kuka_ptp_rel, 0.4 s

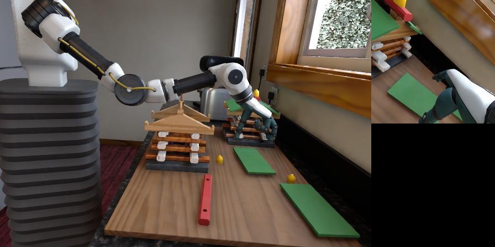R joints 46 19 62 13 -71 1, 643 -416 112, 0 0 -100, 98 -19 0, 96, tips 15 -11 123, 24 103 125, 6 105 125, -10 40 66, -21 39 59. Torso joints 460. Base. Camera 173 -1075 366, 31 91 -28, 95 -31 6

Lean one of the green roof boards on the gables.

PTP_REL {A1 0.45, A2 -1.34, A3 -6.89, A4 -2.42, A5 6.93, A6 2.03}
